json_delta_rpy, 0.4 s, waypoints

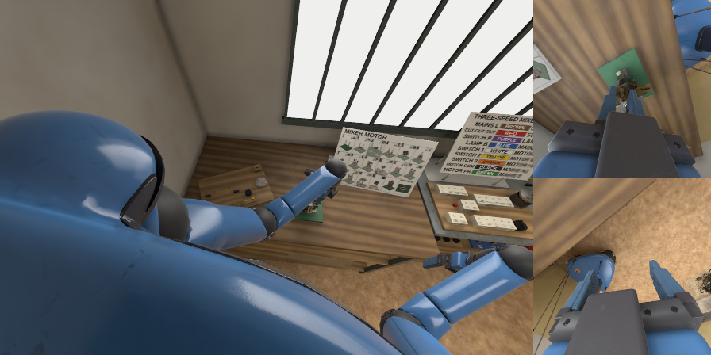R 452 -441 202, 0 0 -100, 0 -100 0, 94. L 537 19 142, 0 0 -100, -96 28 0, 22. Base. Head 30 58. Camera 90 34 921, 46 27 -85, 50 -87 0

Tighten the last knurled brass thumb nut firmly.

{"right": {"position": {"x": -0.1, "y": 0.0, "z": 0.0}}, "left": {"position": {"x": 0.4, "y": -0.1, "z": 0.6}, "rotation": {"roll": 0.0, "pitch": 0.0, "yaw": -11.8}, "grip": 0.00}, "base": {"forward": 0.1, "left": 0.0, "turn_left": 0.0}}
